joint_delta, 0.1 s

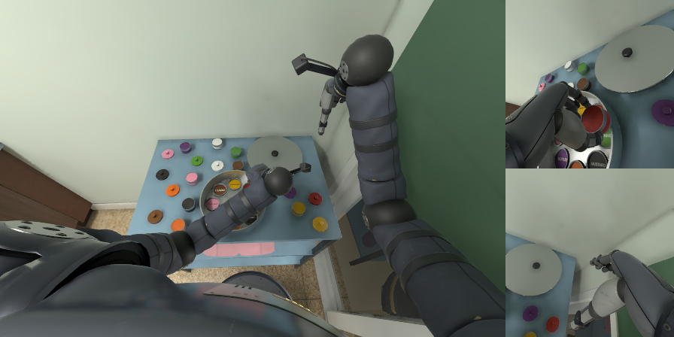R joints 52 1 -29 103 8 -115 32, 574 -53 372, 0 0 -100, 100 0 0, 96, tips 15 -12 123, 21 106 124, 4 106 125, -13 107 122, -28 104 102. L joints 15 3 -42 105 -25 -106 73, 465 81 113, 0 0 -100, -76 -65 0, 28, tips 15 -16 124, 15 -75 125, 6 -44 65, -10 -41 57, -21 -40 52. Torso joints 839. Base. Camera 120 20 719, 55 15 -82, 27 -96 0

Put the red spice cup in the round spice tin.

R500500500499500500500500 L506521552485512503516485t501482497i502517497m500499498r499499499l500499499 B500500500
